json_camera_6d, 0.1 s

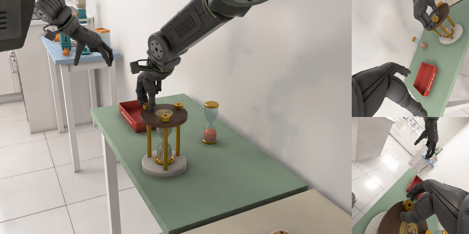R -73 -32 911, -2 91 41, -45 -38 81, 35, tips 13 16 105, 20 63 106, 5 64 106, -9 34 53, -18 33 50. L -248 -163 1059, -4 73 68, -100 3 -9, 81, tips 13 11 103, 20 -89 104, 5 -89 105, -8 -34 56, -18 -32 50. Base. Camera 533, 1 -91 -42
{"right": {"position": [-0.073, -0.032, 0.911], "rotation": [-0.894, 0.171, -0.413, -0.447, -0.376, 0.812], "gripper": 0.035, "thumb": [0.013, 0.016, 0.105], "index": [0.020, 0.063, 0.106], "middle": [0.005, 0.064, 0.106], "ring": [-0.009, 0.034, 0.053], "little": [-0.018, 0.033, 0.050]}, "left": {"position": [-0.248, -0.163, 1.059], "rotation": [0.087, 0.682, -0.726, -0.995, 0.031, -0.090], "gripper": 0.081, "thumb": [0.013, 0.011, 0.103], "index": [0.020, -0.089, 0.104], "middle": [0.005, -0.089, 0.105], "ring": [-0.008, -0.034, 0.056], "little": [-0.018, -0.032, 0.050]}, "base": [0.000, 0.000, 0.000]}

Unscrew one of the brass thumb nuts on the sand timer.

{"right": {"position": [-0.069, -0.033, 0.910], "rotation": [-0.998, 0.014, -0.054, -0.055, -0.421, 0.905], "gripper": 0.036, "thumb": [0.013, 0.015, 0.105], "index": [0.020, 0.064, 0.106], "middle": [0.005, 0.064, 0.106], "ring": [-0.009, 0.034, 0.055], "little": [-0.018, 0.033, 0.050]}, "left": {"position": [-0.247, -0.163, 1.058], "rotation": [0.086, 0.684, -0.725, -0.995, 0.030, -0.090], "gripper": 0.081, "thumb": [0.013, 0.010, 0.103], "index": [0.019, -0.089, 0.104], "middle": [0.005, -0.089, 0.105], "ring": [-0.008, -0.034, 0.055], "little": [-0.017, -0.032, 0.050]}, "base": [0.000, 0.000, 0.000]}
